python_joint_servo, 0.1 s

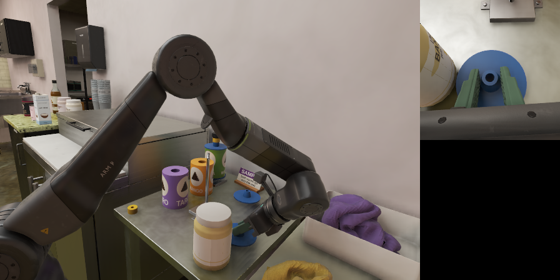R joints 45 50 69 35 90 -135, 452 -288 41, 12 69 -71, 98 -17 0, 27. Torso joints 279. Base. Camera -89 -456 438, 86 43 -26, 46 -89 4
arm.servo_j([0.788, 0.877, 1.206, 0.614, 1.575, -2.349])
arm.gripper.move(0.027)
torso.move(0.279)
base.move(0.000, 0.000, 0.000)

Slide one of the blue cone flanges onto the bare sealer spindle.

arm.servo_j([0.788, 0.878, 1.205, 0.614, 1.577, -2.349])
arm.gripper.move(0.014)
